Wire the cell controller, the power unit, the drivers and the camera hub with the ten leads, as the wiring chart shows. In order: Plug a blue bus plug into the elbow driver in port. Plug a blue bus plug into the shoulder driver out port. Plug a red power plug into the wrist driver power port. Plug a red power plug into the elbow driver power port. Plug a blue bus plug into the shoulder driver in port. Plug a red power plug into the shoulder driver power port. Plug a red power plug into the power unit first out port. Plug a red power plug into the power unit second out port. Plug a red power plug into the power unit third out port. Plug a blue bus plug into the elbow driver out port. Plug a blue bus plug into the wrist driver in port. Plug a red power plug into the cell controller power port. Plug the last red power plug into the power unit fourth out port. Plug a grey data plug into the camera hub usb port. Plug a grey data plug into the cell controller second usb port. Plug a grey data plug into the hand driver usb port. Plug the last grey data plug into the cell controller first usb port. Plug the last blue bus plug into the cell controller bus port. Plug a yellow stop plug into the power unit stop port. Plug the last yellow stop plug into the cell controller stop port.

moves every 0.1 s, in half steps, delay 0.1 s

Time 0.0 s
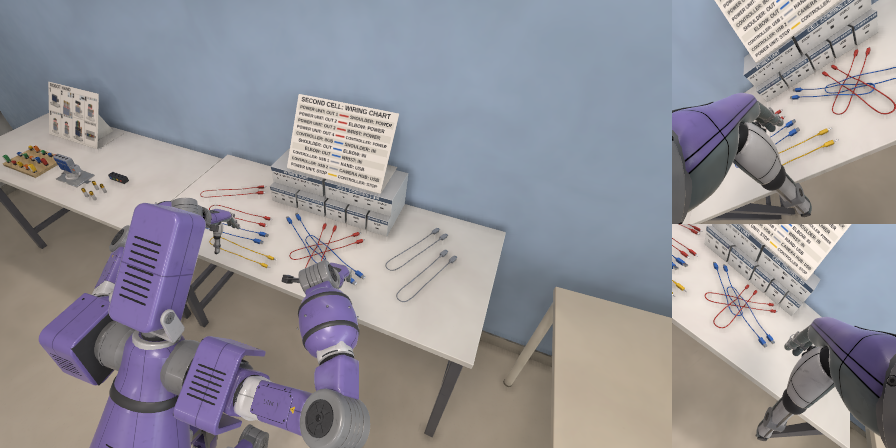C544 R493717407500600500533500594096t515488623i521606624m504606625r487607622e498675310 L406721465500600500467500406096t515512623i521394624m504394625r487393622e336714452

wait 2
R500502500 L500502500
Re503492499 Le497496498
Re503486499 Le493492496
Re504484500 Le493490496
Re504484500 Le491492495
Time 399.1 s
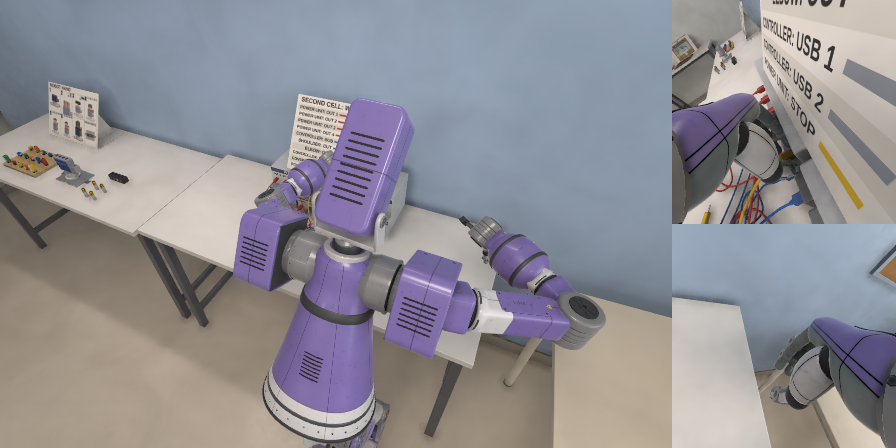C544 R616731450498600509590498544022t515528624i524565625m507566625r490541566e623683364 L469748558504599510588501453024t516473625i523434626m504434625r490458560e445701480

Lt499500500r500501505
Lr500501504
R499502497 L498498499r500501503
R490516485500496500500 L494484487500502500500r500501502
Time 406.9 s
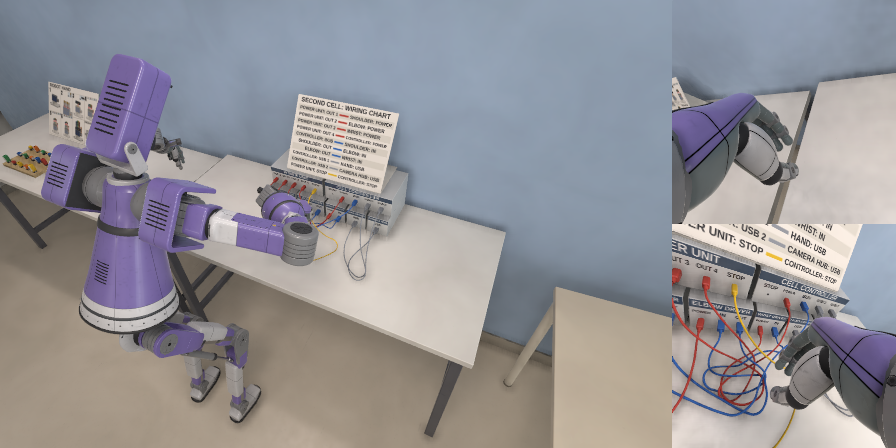C544 R458744508496599511584498554022t515528624i524566626m507565625r490541566e470682422 L326731586509600504524502403025t515473625i523433626m506433625r490460566e256692534

B500514500
B500512500
B500510500
B500508500
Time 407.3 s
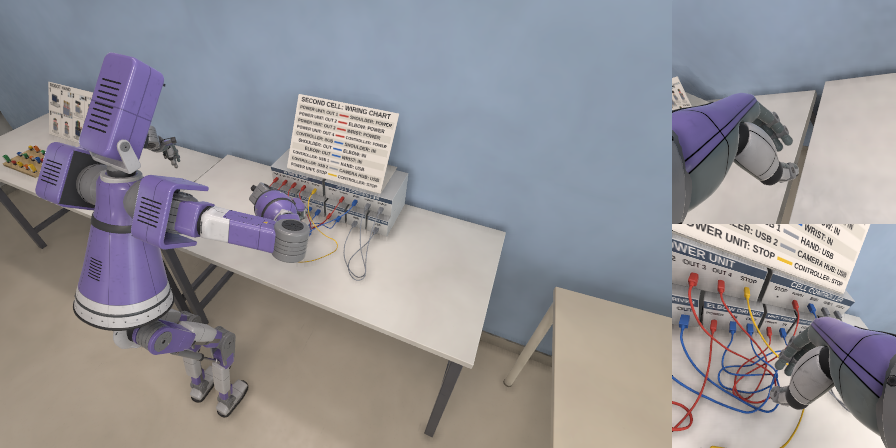C544 R453744511496599511584498554022t515528624i524566625m507565625r490541566e465682425 L320731589509600504524502403025t515473625i523433626m506433625r490460566e251692536

B500506500
B500504500
hold
hold
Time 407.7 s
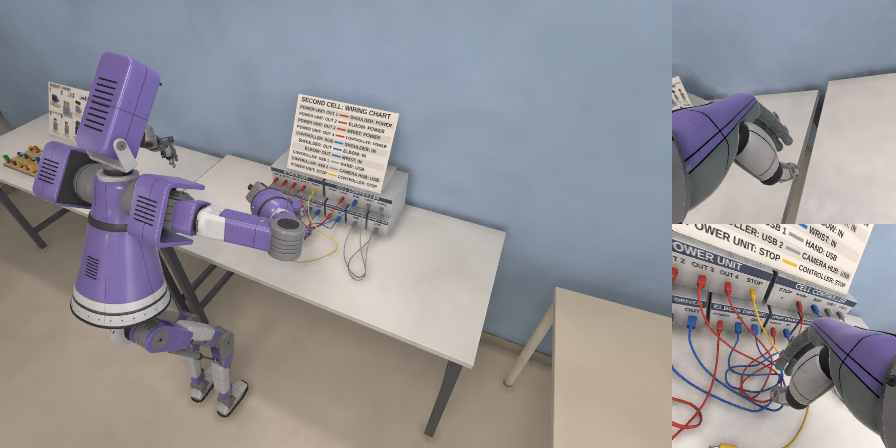C544 R451744512496599511584498554022t515528624i524566625m507565625r490541566e463682425 L318731590509600504524502403025t515473625i523433626m506433625r490460566e249692537

hold
R491514483500494500500
R479530464500488500500
R473540451500486500500
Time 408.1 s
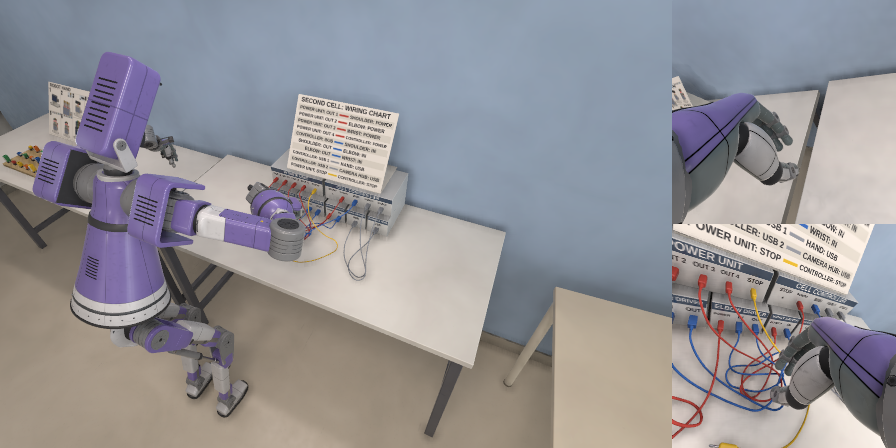C544 R450747509496599510583498556022t515528624i524566626m507565625r490541566e463681422 L319731590509600504524502403025t515473625i523433626m506433625r490460566e249692537

R472548449500488500500
R471556450500488500500
R474560454500488500500
R482554468499490502500
